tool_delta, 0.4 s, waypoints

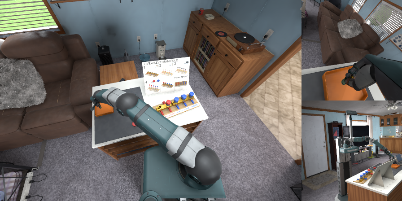R -418 828 509, 1 100 0, -78 1 63, 3, tips 15 38 124, 23 53 125, 6 58 125. Base. Head 0 56. Camera 1744, 0 83 56, 100 0 0

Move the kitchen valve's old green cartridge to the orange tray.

R500501506499500500497t500510497i500496499m500494497 B500500500 E499500
